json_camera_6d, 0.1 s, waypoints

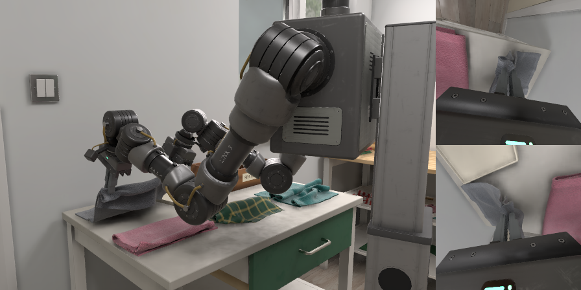R -170 103 1194, -46 87 19, 64 47 -61, 6. L -313 124 1058, -26 87 41, -64 -48 60, 6. Base. Camera 410, 0 -99 -15
{"right": {"position": [-0.170, 0.103, 1.194], "rotation": [0.616, 0.157, 0.772, 0.641, 0.471, -0.606], "gripper": 0.006}, "left": {"position": [-0.313, 0.124, 1.058], "rotation": [-0.720, 0.108, -0.686, -0.643, -0.476, 0.600], "gripper": 0.006}, "base": [0.000, 0.000, 0.000]}

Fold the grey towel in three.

{"right": {"position": [-0.148, 0.129, 1.176], "rotation": [0.627, 0.132, 0.768, 0.641, 0.471, -0.605], "gripper": 0.000}, "left": {"position": [-0.292, 0.150, 1.040], "rotation": [-0.726, 0.112, -0.679, -0.641, -0.469, 0.608], "gripper": 0.000}, "base": [0.000, 0.000, -0.001]}
